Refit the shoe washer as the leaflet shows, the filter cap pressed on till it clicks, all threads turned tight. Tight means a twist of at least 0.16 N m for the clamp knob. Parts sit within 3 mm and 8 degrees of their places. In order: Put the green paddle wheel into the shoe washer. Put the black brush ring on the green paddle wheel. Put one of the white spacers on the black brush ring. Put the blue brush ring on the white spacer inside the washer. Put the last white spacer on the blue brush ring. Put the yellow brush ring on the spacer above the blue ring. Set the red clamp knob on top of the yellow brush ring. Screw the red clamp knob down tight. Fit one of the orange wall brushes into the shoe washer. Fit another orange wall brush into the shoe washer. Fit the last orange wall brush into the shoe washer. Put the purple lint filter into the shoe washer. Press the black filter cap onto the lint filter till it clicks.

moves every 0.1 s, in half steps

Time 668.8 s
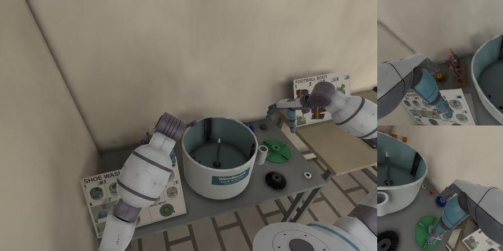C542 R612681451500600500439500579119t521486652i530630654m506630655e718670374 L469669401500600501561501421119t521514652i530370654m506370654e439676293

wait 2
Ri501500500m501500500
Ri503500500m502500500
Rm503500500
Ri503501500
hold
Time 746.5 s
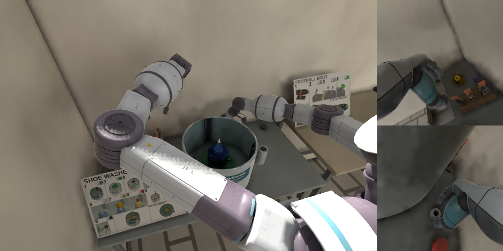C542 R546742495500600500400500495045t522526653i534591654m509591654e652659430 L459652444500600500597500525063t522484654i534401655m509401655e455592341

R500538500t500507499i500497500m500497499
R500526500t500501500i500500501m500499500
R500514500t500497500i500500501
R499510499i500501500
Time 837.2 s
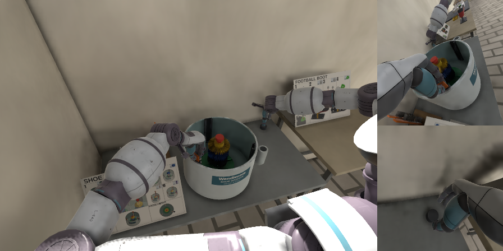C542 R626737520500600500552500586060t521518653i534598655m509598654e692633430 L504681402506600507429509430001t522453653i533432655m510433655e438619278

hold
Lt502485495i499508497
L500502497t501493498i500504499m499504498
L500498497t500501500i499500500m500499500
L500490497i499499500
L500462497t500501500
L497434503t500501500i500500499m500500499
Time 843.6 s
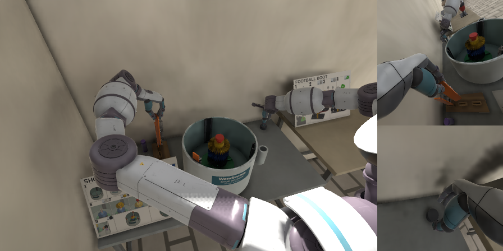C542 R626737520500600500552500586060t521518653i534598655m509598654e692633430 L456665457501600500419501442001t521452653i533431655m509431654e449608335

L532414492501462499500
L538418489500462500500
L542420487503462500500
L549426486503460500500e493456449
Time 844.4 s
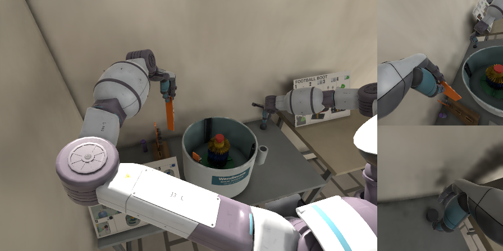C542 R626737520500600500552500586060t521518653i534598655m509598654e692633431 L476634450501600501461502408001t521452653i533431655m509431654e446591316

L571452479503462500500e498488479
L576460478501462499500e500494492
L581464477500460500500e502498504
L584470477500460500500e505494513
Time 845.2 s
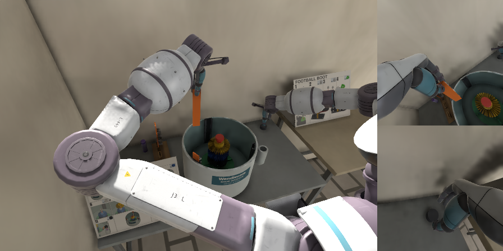C542 R626737520500600500552500586060t521518653i534598655m509598654e692633430 L509621441500600503516503401001t521452653i533431655m509431654e448585318

L587486474501462501500e526472549
L588492476500462500500
L588492476500462500500
L590494474499462501500
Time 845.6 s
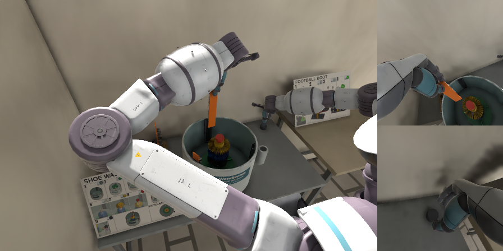C542 R626737520500600500552500586060t521518653i534598655m509598654e692633431 L524619436499600504539504408001t521452653i533431655m509431654e455578329

L590496474499462501500e560440567
L590498474499460501500e570434568
L588498476499460501500
L590502474499462501500
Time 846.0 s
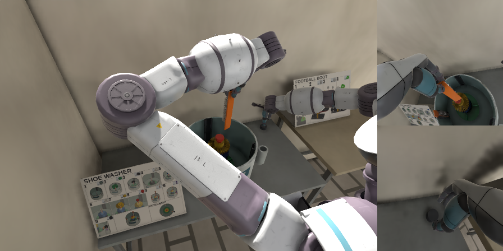C542 R626737520500600500552500586060t521518653i534598655m509598654e692633430 L542618431498600504563505422001t521452653i533431655m509431654e467566342

L590502474499462501500e589448572
L587508474499462501500e597440563
L587514474497460500500e605438557
L585526476497460500500e603454560
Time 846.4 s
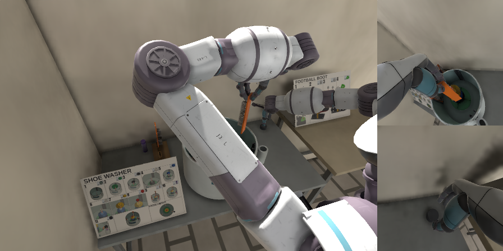C542 R626737520500600500552500586060t521518653i534598655m509598654e692633431 L562620424497600504583505445001t521452653i533431655m509431654e486555355

L577538479499462501500
L556556484499464501500
L534566490497466500500
L514560497497478500500
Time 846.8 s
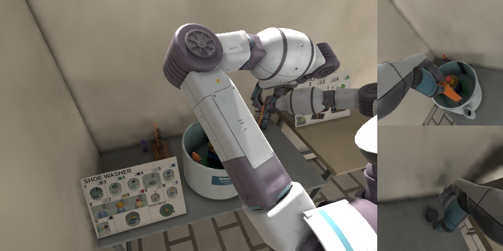C542 R626737520500600500552500586060t521518653i534598655m509598654e692633430 L574628421495600503594505466001t521452653i533431655m509431654e501553367

L503544500497490500500
L499522499e507504507
hold
hold
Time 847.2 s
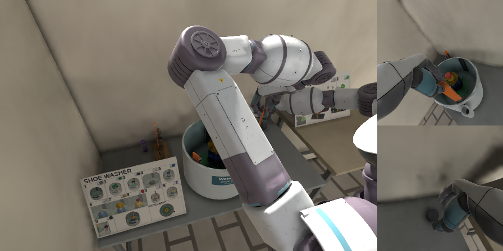C542 R626737520500600500552500586060t521518653i534598655m509598654e692633431 L574636421495600501596505473001t521452653i533431655m509431654e503555369

hold
hold
hold
hold
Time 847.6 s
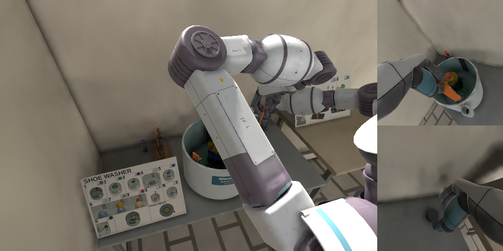C542 R626737520500600500552500586060t521518653i534598655m509598654e692633430 L574636421495600501596505473001t521452653i533431655m509431654e503555369

hold
hold
L501502501
L503506503500498500500
L503508506
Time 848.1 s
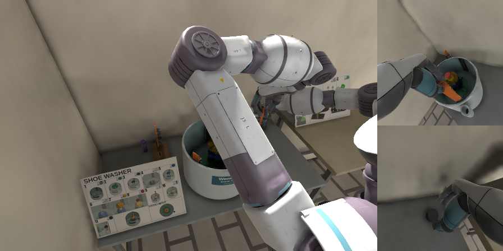C542 R626737520500600500552500586060t521518653i534598655m509598654e692633430 L575637421495600501596505474001t521452653i533431655m509431654e504555370

L503508506
hold
L501504501
hold
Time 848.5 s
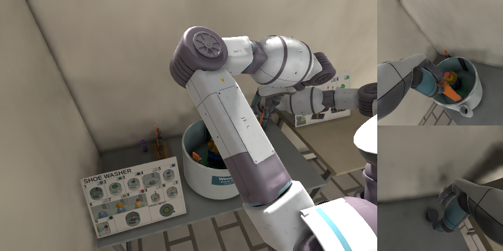C542 R626737520500600500552500586060t521518653i534598655m509598654e692633431 L575638422495600501596505474001t521452653i533431655m509431654e504556371

L500504500
L500508500
L500512500
L500512500
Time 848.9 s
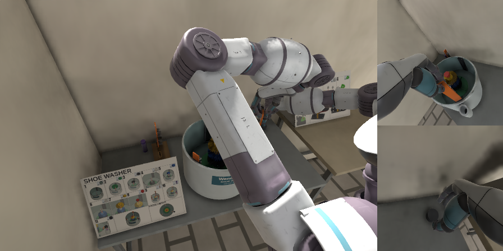C542 R626737520500600500552500586060t521518653i534598655m509598654e692633431 L575640422495600501596505474001t521452653i533431655m509431654e504557371

L500512500
L501508499
L501504499
hold
hold
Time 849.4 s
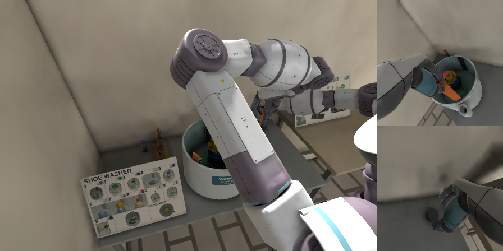C542 R626737520500600500552500586060t521518653i534598655m509598654e692633431 L575641422495600501596505474001t521452653i533431655m509431654e504557372

L497532497503500500500
L497564494504502498500
L496588493504502498500e497536524
L496590496e501534525
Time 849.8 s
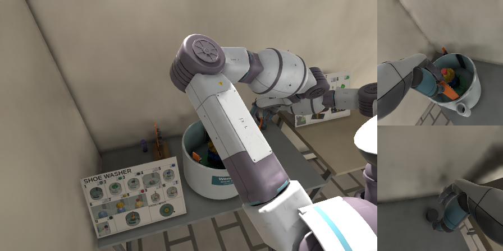C542 R626737520500600500552500586060t521518653i534598655m509598654e692633430 L575649421496600502596505473001t521452653i533431655m509431654e504562375

L498592496501500499500
L500592497501500499500
L499588499
L500582500e511542529
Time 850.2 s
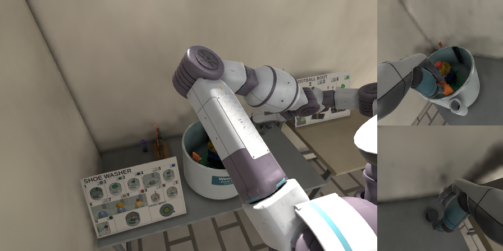C542 R626737520500600500552500586060t521518653i534598655m509598654e692633430 L574671421496600504596505473001t521452653i533431655m509431654e505572382

L500566500
L501546499
L501524499
L500508500
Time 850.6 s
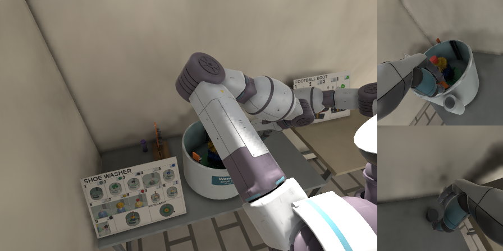C542 R626737520500600500552500586060t521518653i534598655m509598654e692633430 L575681420496600504596505473001t521452653i533431655m509431654e507578386

hold
hold
L500502500t501487496i499507498m499507497
Lt500496499i500502499m500502499
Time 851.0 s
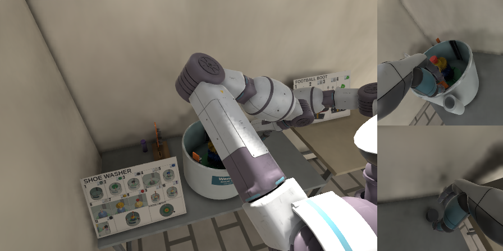C542 R626737520500600500552500586060t521518653i534598655m509598654e692633430 L575681421496600504596505473001t521452653i534431655m509431655e506578386

L500498500t500501500i500499500m500499500
L500488500
L500460500i500499500m500499500
L494436503t500500499i500499500
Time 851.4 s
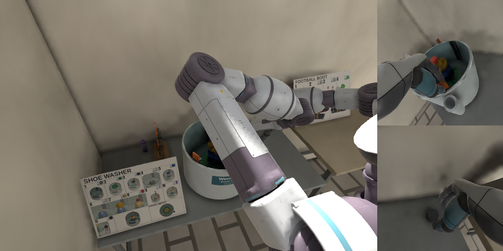C542 R626737520500600500552500586060t521518653i534598655m509598654e692633430 L575678421496600504596504473005t521454654i534429655m509429655e506576385

L465432514503496500500t500502500i500497500m500497500e468462461
L430448528503492500500t500507500i500494500m500494500e446474452
L405468540503488497500t501508499i500491500m500491500e435490450
L395484545503488497500t501510499i500490500m500490500e430502451
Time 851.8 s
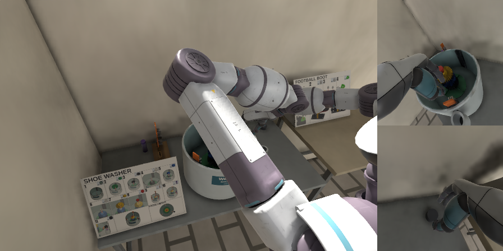C542 R626737520500600500552500586060t521518653i534598655m509598654e692633430 L563667425497600505597504478018t521461654i534423655m509423655e496571376

L395492545504488498500e435508456
L398496544503488500500t500503500i500497500e441510458
L400496543503488500500
L398498544506488500500
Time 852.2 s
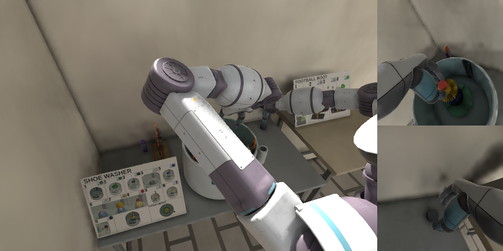C542 R626737520500600500552500586060t521518653i534598655m509598654e692633430 L542666435498600506599503486031t521468653i534417655m509416655e483573367

L398500544506490500500
L395502545506490500500e461512466
L395502545506488500500
L398500544506488500500
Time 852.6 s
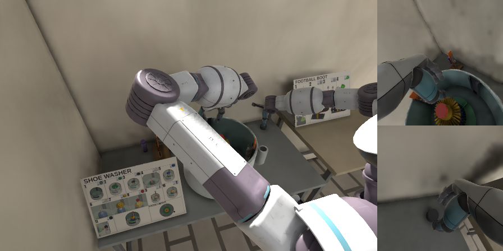C542 R626737520500600500552500586060t521518653i534598655m509598654e692633430 L523666443498600509600502493031t521468653i534417655m509416655e475576360

L400502543504488501500e472520480
L398504544504488501500e478514482
L398508544506488500500e481514485
L400508546506490500500
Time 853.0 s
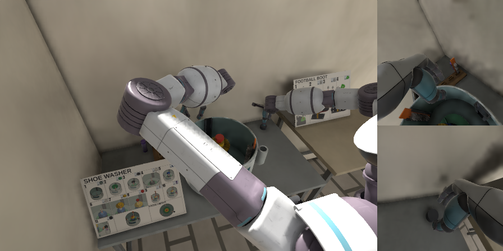C542 R626737520500600500552500586060t521518653i534598655m509598654e692633430 L500666453498599511600501503031t521468653i534417655m509416655e469580356

L398510544506490500500
L398510544507488501500
L398514544507488501500e492524503
L402518546506488503500e490538507
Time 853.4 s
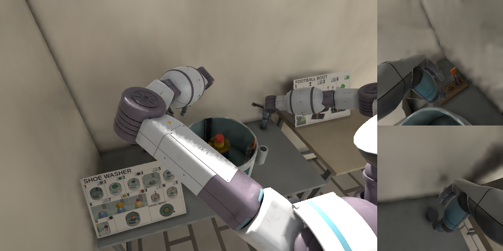C542 R626737520500600500552500586060t521518653i534598655m509598654e692633430 L479668463498599514599501511031t521468653i534417655m509416655e466585355

L402522546504488501500e489552512
L402530543506488500500e492552514
L405538543507490501500e499540516
L414548540506490503500e508536524
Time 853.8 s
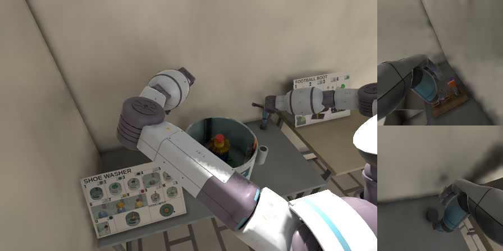C542 R626737520500600500552500586060t521518653i534598655m509598654e692633431 L459674471497599516598500519031t521468653i534417655m509416655e465595358

L435556532506490503500
L455564521506492503500
L478556512504494501500
L492544506
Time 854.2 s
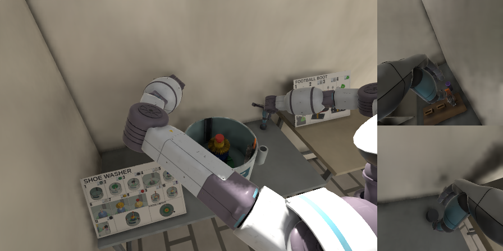C542 R626737520500600500552500586060t521518653i534598655m509598654e692633431 L448684476496598518597500524031t521468653i534417655m509416655e466603362

L501524501
hold
hold
hold
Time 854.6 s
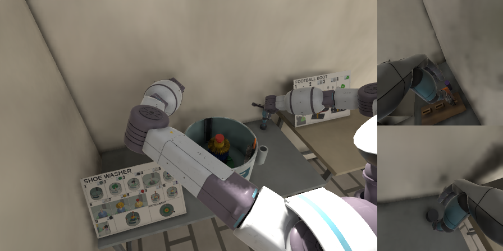C542 R626737520500600500552500586060t521518653i534598655m509598654e692633431 L448689477495598519597500525031t521468653i534417655m509416655e466604363

hold
hold
hold
L500512497500498500500t500497500i500503500m500502500
L501526496i500502500e503506506
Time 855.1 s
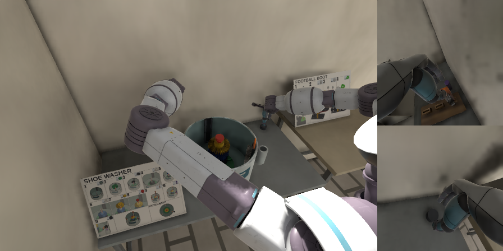C542 R626737520500600500552500586060t521518653i534598655m509598654e692633431 L448690476495598519597500526029t522466653i534418655m509417655e466605363

L501540496501498501500t500494499i500503499m500503499
L500544500t500499500i500502500m500502500
L499540499i500501500m500501500
L500526500t500494499i499503499m500503499
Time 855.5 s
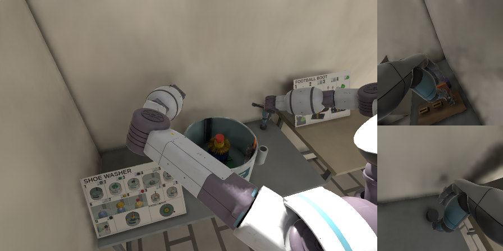C542 R626737520500600500552500586060t521518653i534598655m509598654e692633430 L448698476494598520596500526024t522464653i534420655m509419655e467608364

L501516499500500500500t499500500i500501500m500502500
L501510499t500498500i500501500m500501500
Lt501494498i500504499m500503499
Lt501500500i500501500m500501500
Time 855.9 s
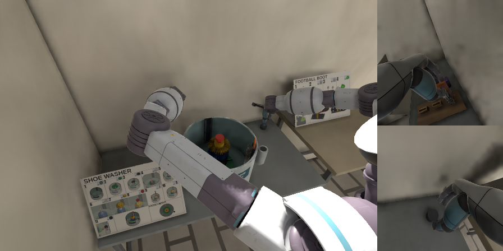C542 R626737520500600500552500586060t521518653i534598655m509598654e692633430 L448700476494598519596500526015t522459652i533424654m509423654e467610364

Lt500502501i500499501
Lm500499501
L500500500i500501500m500501500
Lt500496500i500505500m500505500
Lt500494500i500506500
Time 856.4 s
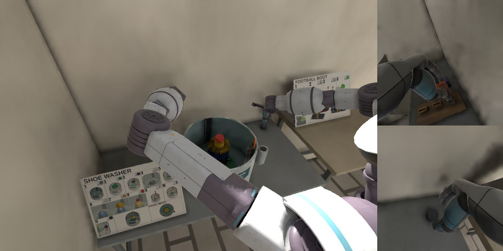C542 R626737520500600500552500586060t521518653i534598655m509598654e692633430 L448700476494598520596500526018t522462653i534424655m509424654e467610364

Li500506500m500505500
Lt500495500i500506500m500505500
Lt500495500i500506500m500505500
Lt500495500i500502500m500505500
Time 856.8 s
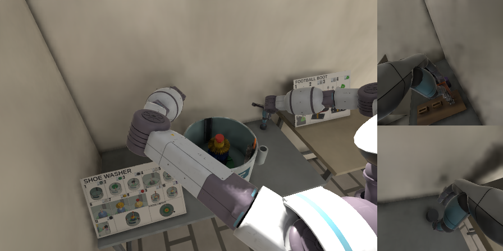C542 R626737520500600500552500586060t521518653i534598655m509598654e692633430 L448700476494598520596500526005t522455654i534431655m509430655e467610364

Lt500499499i500502499m500501499
Lt500493497i499505498m500503498
Lt501487495i498508497m499506497
L500494500t502482494i498510496m499508496
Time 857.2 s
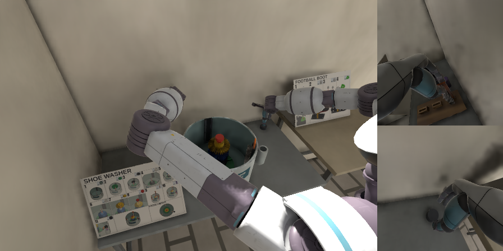C542 R626737520500600500552500586060t521518653i534598655m509598654e692633430 L448700476494598519596500526002t522454653i534432655m509431654e467610364

L500464500
L500426500500502500500e497460489
L501398501500512500500e489444473
L503390500499524499500e482446461
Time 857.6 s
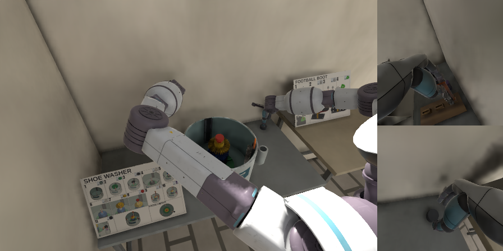C542 R626737520500600500552500586060t521518653i534598655m509598654e692633431 L448688476495598520597501523001t522453653i534433654m509431654e466603362

L504390498499534499500e476450453
L504390498499536499500e478446450
L510392498500538500500e480450451
L518388501501538499500e481454450
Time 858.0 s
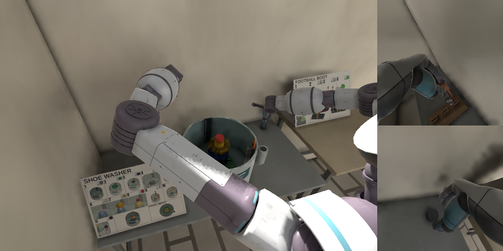C542 R626737520500600500552500586060t521518653i534598655m509598654e692633430 L449665476500598520600501498001t522453653i534433654m509431654e462592352

L527396498499538499500e484464455
L533394500501538499500e487464458
L538396500501538499500e490466461
L548402498500538500500e495468468
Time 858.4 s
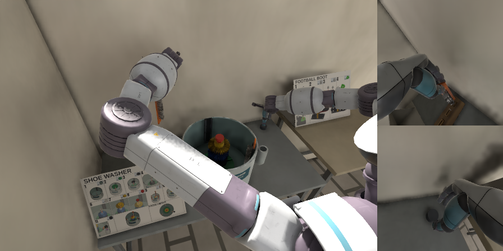C542 R626737520500600500552500586060t521518653i534598655m509598654e692633430 L456643476505598519596501471001t522453653i534433654m509431654e459585343

L559410498499538499500e498472473
L569416499500538497500e499474480
L581428499500538497500e501478484
L589438498500538500500e504480490
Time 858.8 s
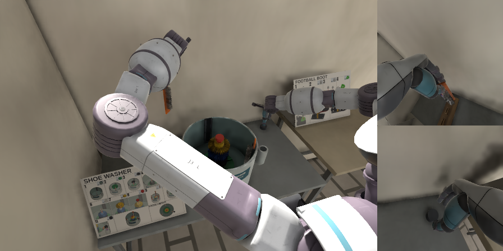C542 R626737520500600500552500586060t521518653i534598655m509598654e692633430 L470626475510598517585501447001t522453653i534433654m509431654e459579339

L598452498500538500500e504488496
L603464498500538497500e506488500
L606478498500538497500e506490503
L607488496500538497500e506494505
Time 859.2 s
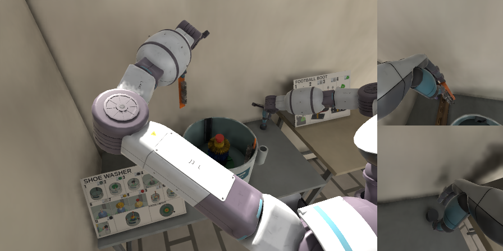C542 R626737520500600500552500586060t521518653i534598655m509598654e692633430 L491618474514598514567501426001t522453653i534433654m509431654e460576339

L609500495499538499500e508502515
L607512496499538499500e506506517
L603532498500538497500e505514521
L592552498500538497500e499524518
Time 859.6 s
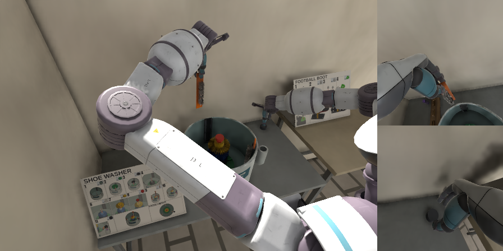C542 R626737520500600500552500586060t521518653i534598655m509598654e692633430 L513620473516598509545501411001t522453653i534433654m509431654e462577342

L565570498500534497500e493534516
L538572500500530497500e489536509
L513564501500518497500
L503550500500508497500
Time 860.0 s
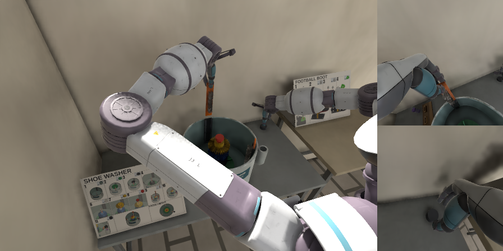C542 R626737520500600500552500586060t521518653i534598655m509598654e692633431 L523633473518598505526500403001t522453653i534433654m509431654e460583345

L500524500
hold
L500500500
hold
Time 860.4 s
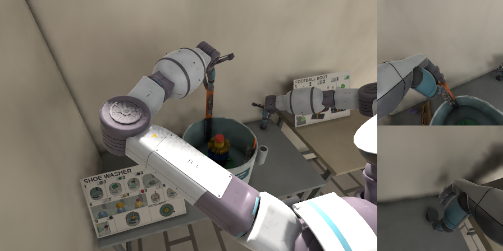C542 R626737520500600500552500586060t521518653i534598655m509598654e692633431 L523636473519598505525501403001t522453653i534433654m509431654e460585345

hold
hold
hold
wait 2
L499500499
